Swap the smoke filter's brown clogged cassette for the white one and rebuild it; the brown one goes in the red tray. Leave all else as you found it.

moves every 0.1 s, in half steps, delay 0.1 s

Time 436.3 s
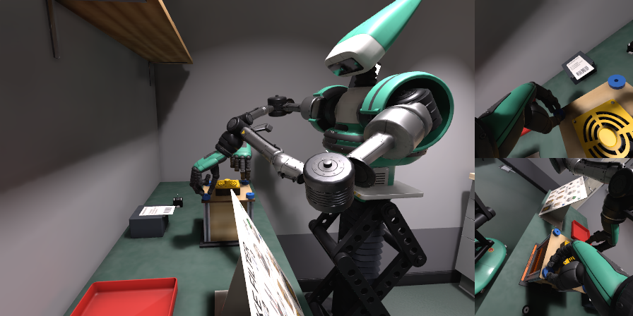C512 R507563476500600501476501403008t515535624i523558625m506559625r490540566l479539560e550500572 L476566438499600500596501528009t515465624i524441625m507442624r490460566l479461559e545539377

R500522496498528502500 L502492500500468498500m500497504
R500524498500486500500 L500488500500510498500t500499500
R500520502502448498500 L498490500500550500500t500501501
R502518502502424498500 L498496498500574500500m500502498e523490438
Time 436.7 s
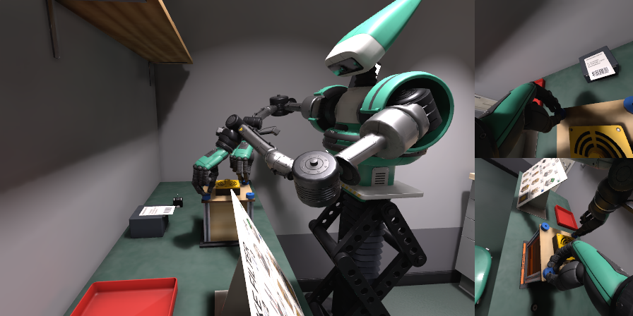C512 R507565476499600500466500406008t516534625i523558625m506557624r490540566l479539560e550501572 L476564438500600500592500539008t515464624i524442626m507439628r490460566l479461559e545538377

R502518502500408496500m500502502 L498500498502590500500t500501500
R500516502498396496500t499502499 L496500500502602500500
R500516502496386496500m501503503 L498500500502610500500m500501499
R498516502496382496500 L498500500502612500500
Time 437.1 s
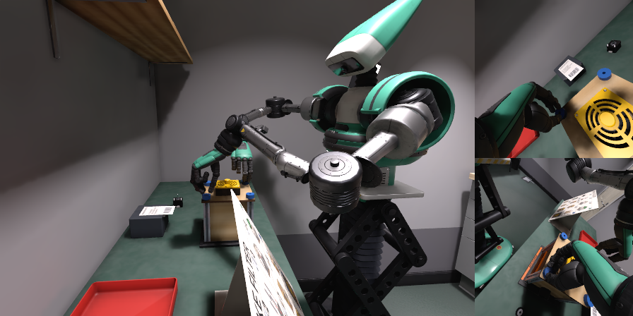C512 R507565476499600501531501405008t516534625i523558625m506557623r490540566l479539560e541505564 L477564438500600498596499473008t515465624i524442626m507441626r490460566l479461559e550536365

R498516500498382496500m501505503e435514414 L496498500504614500500
R498514500500382496500t499506498i500498499m500502501r500500499l500500499e440504407 L494498499504616500500
R498514500500382498500t499511497i499496499m500499500r500500497l500500497e448502407 L496498500504616500500
R498514498500382496500t500516495i499494498m499496499e457502410 L498500500502614500500
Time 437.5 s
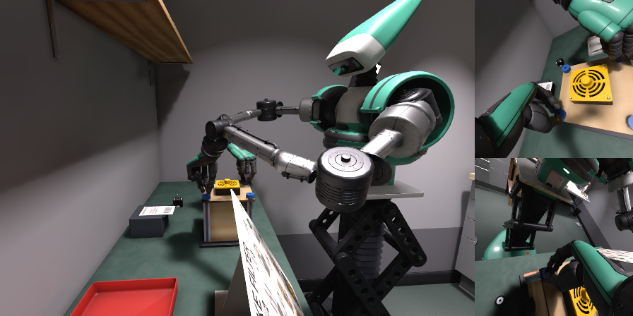C512 R507565476499600500591501459008t517534624i523557625m506557623r490540566l479539559e529506547 L476564438500600498545499411008t515465624i524442626m507442625r490460566l479461559e548532367

R498512498500382496500i499494498r500500497l501500497e467500417 L498500502502614500500
R500512496500384496500r500500497l501501498e474484424 L498496502502614498500
R502512496500416496500t500512496i499494498r500500497l501501498e486476449 L502496502502584498500
R504512496500460496500t500509497m500502501r500500497l500500498e492486471 L502498502500540500500
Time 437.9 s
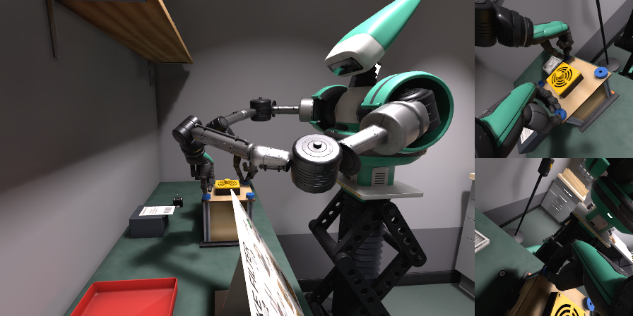C512 R506565476499600500593501538004t516537624i524559625m506553622r490540562l479540556e524502532 L476564438500600500468500405008t515465624i524442626m507442625r490460566l479461559e538526382

R504512498t500507498i499495498r500500497l500500498
Rt499506498m501503501l500500498
R504512498498498498500t499505499i499496499r500501498l500501498 L500498500
Rl500501498
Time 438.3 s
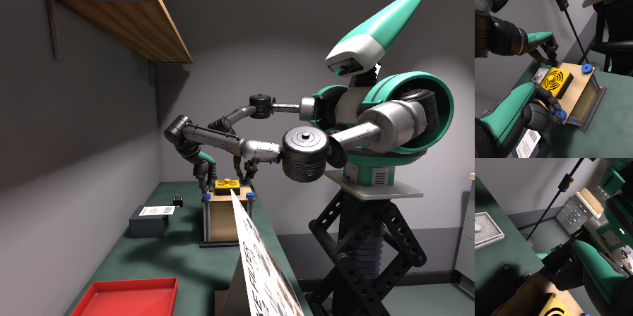C512 R506565476499600500589500545004t517537623i525559625m506554623r490540559l479540553e524501531 L476564438499600500459500409008t515465624i524442626m507442625r490460566l479461559e537525383

R504508498t499507498i498495499m500501501r500501499 L500504500
R504496498t499506498r499501499l500501499 L500518500
R504486498500512498500t499505498m500501501e502480502 L500528500500486500500
R504486498500554500500t499504499i499497499m500502501r499501499e508474523 L500520498500444500500
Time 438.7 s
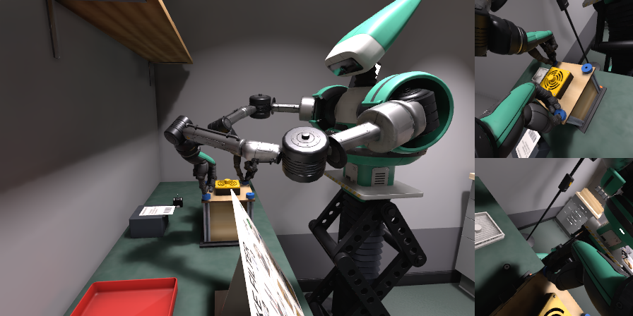C512 R506565476500600500589500545005t516537624i524559626m506555624r490541557l478542551e524500532 L476566438499600500460500408008t515465624i524442626m507442625r490460566l479461559e538527383

R502492498500592502500t499496501i500501500m500503501r500500503l501499503e516486550 L500518496500406498500
R500500500498610500500i501503501m500502501r500499508l501497508e526512576 L500516496500386498500m499498501
R500502500498614500500l501498507 L500516496500384498500
R498500500500614500500 L500516496500386498500m500498502
